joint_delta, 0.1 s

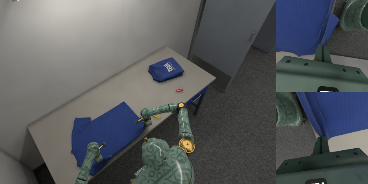R joints 104 46 -106 104 116 -91 -5, 494 -223 873, -1 0 -100, 100 0 -1, 3. L joints 73 52 -57 114 130 -136 17, 462 264 929, -1 0 -100, -100 -1 1, 4. Torso joints 265. Base. Camera -128 287 2342, 52 -36 -77, -60 -80 -3

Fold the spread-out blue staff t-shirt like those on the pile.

R503515495536493500521502 L500500500500500500500502 B514500500
